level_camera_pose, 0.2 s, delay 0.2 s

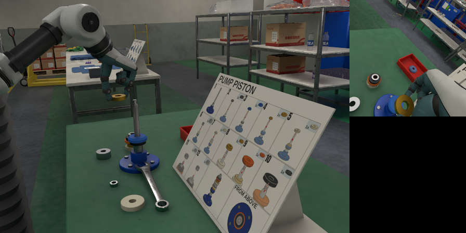R -161 187 860, -9 99 9, 74 1 67, 23, tips 15 19 124, 15 70 125, 6 45 63, -10 43 56, -22 42 51. Base. Camera 1209, -1 29 96, 100 4 0
R460547465491599509574501567023t500500500i500500500m500500500r500500500l500500500 B500500500

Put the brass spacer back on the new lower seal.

R470547470489599507560501580008t501517497i502484496l501499501
